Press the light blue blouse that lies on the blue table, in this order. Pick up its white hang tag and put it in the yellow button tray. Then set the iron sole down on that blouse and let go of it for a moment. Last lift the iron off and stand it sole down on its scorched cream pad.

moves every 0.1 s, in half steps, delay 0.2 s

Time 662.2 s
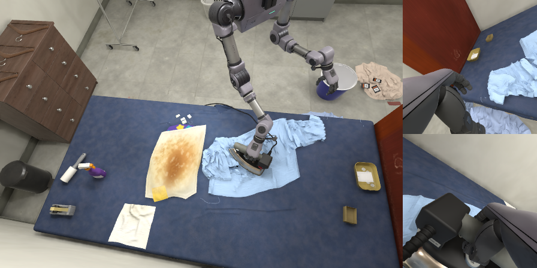C564 R555826364500600499453499412002t515533621i521554624m505545620r489548620l469560609e534750456 L668796464500600500443500582075t515498624i525408625m505408625r485409622l463409608e604760545

Ri500501500m500501500
R497502503t500499500i500503500m500502500r500502500l500502500
Rt501500500r500502500l500502500
Rt501499500i500503500m500503500r500503500l499503500
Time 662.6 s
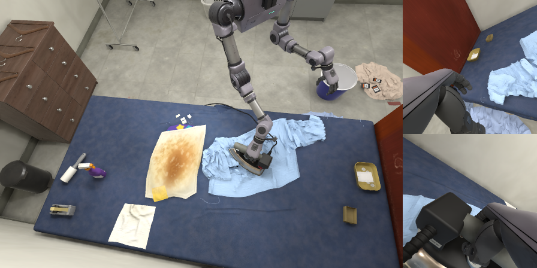C564 R555827363500600499453499412005t515530621i521555624m505546620r489549620l469561609e535749455 L668796464500600500443500582075t515498624i525408625m505408625r485409622l463409608e604760545

Rt500494501i501508501m500509502r499508501l499507500
R499500502t500488502i501513501m500517504r499514501l498509500
R499498502t499486502i501515501m500521504r499517501l498510500
R499488502t500487502i501514501r498518501l498511500
R500478503t500489501i501513500m500516501r498518500l498511500
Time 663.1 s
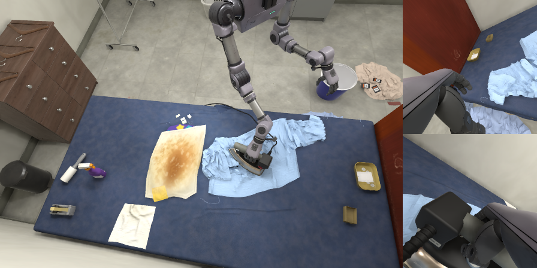C564 R555827364500600499453499412021t515524622i522563625m505556622r488557621l468568609e534749455 L668796463500600500443500582075t515498624i525408625m505408625r485409622l463409608e604760545

R502460501t500489501i501512500m500516501r499515500l498511500
R500444500t500489500i501511500m500516500r499514500
R500438500t500489500i501511500m500513500r499512500l499506500
R500444500t500492500i501508500m500509500r499509500l499504499
